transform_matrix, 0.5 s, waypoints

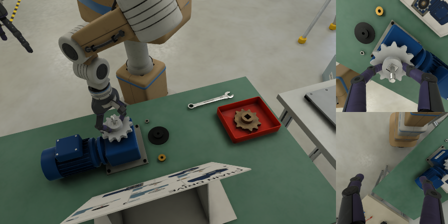R 363 -191 339, 0 0 -100, 0 100 0, 126, tips 0 -74 146, 0 74 147. L 359 184 142, 0 0 -100, 100 -7 0, 39, tips 0 29 145, 0 -27 146. Base. Camera 604 595 718, -51 -38 -77, -54 84 -6
right matrix: -1.000 0.000 -0.002 0.363 0.000 1.000 0.000 -0.191 0.002 0.000 -1.000 0.339; gripper: 0.126; thumb: 0.000 -0.074 0.146; index: 0.000 0.074 0.147
left matrix: 0.066 0.998 -0.002 0.359 0.998 -0.066 0.003 0.184 0.003 -0.002 -1.000 0.142; gripper: 0.039; thumb: 0.000 0.029 0.145; index: 0.000 -0.027 0.146
base: 0.000 0.000 0.000

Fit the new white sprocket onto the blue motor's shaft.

right matrix: -1.000 0.000 -0.001 0.362 0.000 1.000 0.000 -0.191 0.001 0.000 -1.000 0.339
left matrix: 0.065 0.998 0.005 0.359 0.998 -0.065 0.003 0.184 0.003 0.005 -1.000 0.156; gripper: 0.058; thumb: 0.000 0.039 0.146; index: 0.000 -0.038 0.146
